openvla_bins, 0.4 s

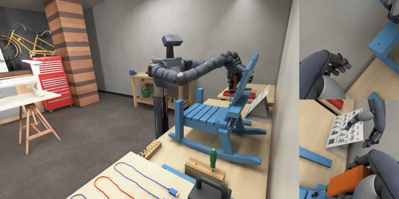R 597 -120 1059, 14 96 26, 81 -26 52, 37, tips 14 21 124, 21 71 126, 4 75 125, -14 65 121, -27 68 109. L 741 -146 1169, 7 95 30, -53 -22 82, 73, tips 15 -3 124, 21 -91 126, 4 -91 125, -13 -91 121, -28 -93 108. Base. Camera 664, -7 -95 -30

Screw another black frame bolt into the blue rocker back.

129 129 127 128 128 128 59 128 128 128 128 128 128 128 128 128 127 128 128 128 128 128 128 128 128 128 128 128 195 128 128 128 128 128 128 128 128 128 128 128 128 128 128 128 128 128 128
